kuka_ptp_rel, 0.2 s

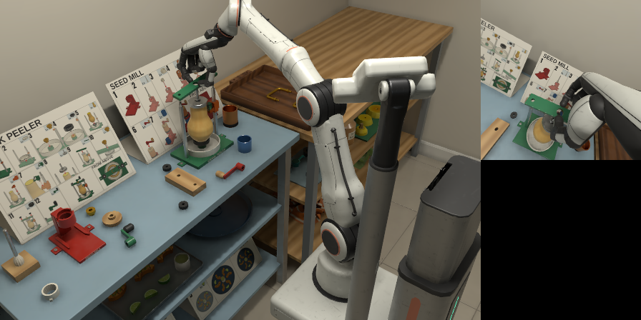R joints 20 19 61 1 82 -44, 708 -112 260, 1 20 -98, 100 3 1, 13, tips 25 41 155, 25 88 157, 9 63 89, -15 61 79, -31 59 72. Torso joints 334. Base. Camera -325 853 985, 53 -60 -59, -77 -64 -4

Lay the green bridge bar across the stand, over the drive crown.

PTP_REL {A1 -0.06, A2 -0.08, A3 0.22, A4 0.06, A5 -0.19, A6 0.07}
GRIP(0.0)
